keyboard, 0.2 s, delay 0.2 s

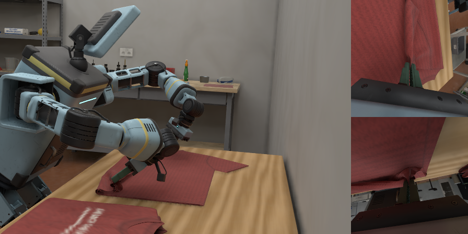R -172 447 1429, -76 64 13, -17 0 -99, 4. L -13 448 1909, -49 87 8, -63 -42 65, 4. Base. Camera 492, 1 16 99, 100 -5 0

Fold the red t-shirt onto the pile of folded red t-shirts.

R> a7 r1 w1 j1 L> a3 f1 s1 j1
